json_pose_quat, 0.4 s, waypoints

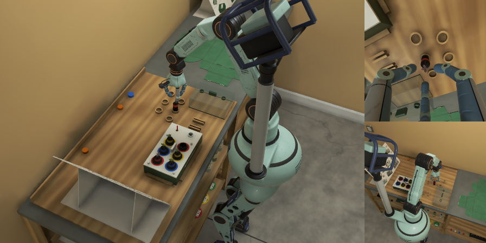R 430 -60 979, 1 0 -100, 59 -80 0, 41, tips 0 -29 147, 25 14 147, -25 14 146. Base. Camera -213 1238 2313, 29 -63 -72, -90 -44 2
{"arm": {"position": [0.430, -0.060, 0.979], "rotation": [0.000, 0.950, 0.313, 0.004], "gripper": 0.041, "thumb": [0.000, -0.029, 0.147], "index": [0.025, 0.014, 0.147], "middle": [-0.025, 0.014, 0.146]}, "base": [0.000, 0.000, 0.000]}

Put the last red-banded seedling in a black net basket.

{"arm": {"position": [0.431, -0.060, 0.943], "rotation": [0.001, 0.950, 0.313, 0.004], "gripper": 0.042, "index": [0.024, 0.014, 0.147]}}
